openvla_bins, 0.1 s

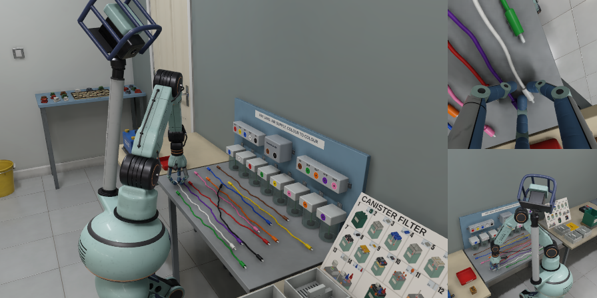R -227 163 1907, -1 93 36, -87 -19 46, 19, tips 0 -19 145, 14 8 145, -15 8 145. Base. Camera 871, 0 -93 -37

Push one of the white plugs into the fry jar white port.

128 128 128 128 128 127 54 128 128 128 128 128 128 128 128 128 128 128 128
